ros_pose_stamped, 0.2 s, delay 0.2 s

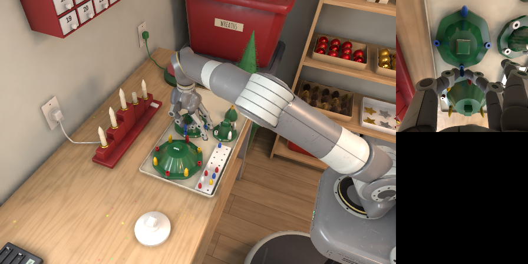R 677 -140 72, 0 0 -100, -100 0 0, 7, tips 0 -16 175, 30 95 176, 0 14 178, -30 95 176. Camera 322 626 896, 26 -65 -72, -92 -40 3
pose: {position: {x: 0.6773, y: -0.1396, z: 0.0717}, orientation: {x: 0.709, y: -0.706, z: -0.001, w: 0.001}}
gripper: {position: 0.0070}
thumb: {thumb_x: 0.0000, thumb_y: -0.0162, thumb_z: 0.1754}
index: {index_x: 0.0303, index_y: 0.0953, index_z: 0.1764}
middle: {middle_x: 0.0000, middle_y: 0.0142, middle_z: 0.1776}
ring: {ring_x: -0.0303, ring_y: 0.0950, ring_z: 0.1760}

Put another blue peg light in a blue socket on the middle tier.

pose: {position: {x: 0.6770, y: -0.1392, z: 0.0551}, orientation: {x: 0.709, y: -0.706, z: -0.001, w: 0.001}}
gripper: {position: 0.0000}
thumb: {thumb_x: 0.0000, thumb_y: -0.0091, thumb_z: 0.1725}
index: {index_x: 0.0303, index_y: 0.0952, index_z: 0.1765}
middle: {middle_x: 0.0000, middle_y: 0.0024, middle_z: 0.1728}
ring: {ring_x: -0.0303, ring_y: 0.0946, ring_z: 0.1762}
